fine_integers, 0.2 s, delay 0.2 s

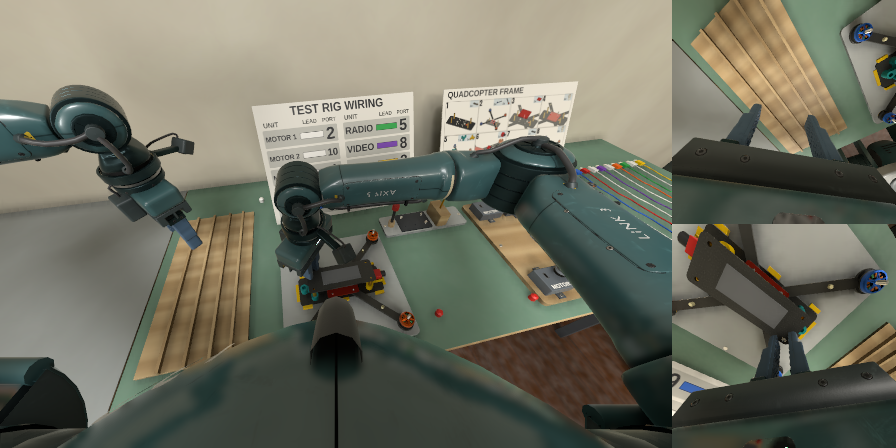R 349 52 66, 0 0 -100, -89 45 0, 14. L 377 286 149, 1 0 -100, -59 -81 -1, 62. Base. Head 0 48. Camera 108 0 471, 67 0 -74, 0 -100 0
34872,5226,6562,-16494,26710,30,1376,37659,28620,14914,-29819,9634,-137,6177,0,0,0,9,8366

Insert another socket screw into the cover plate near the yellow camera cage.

36919,2739,9144,-17359,26142,39,1676,37658,28621,14915,-29819,9632,-137,6178,4,-4,-3,9,8365
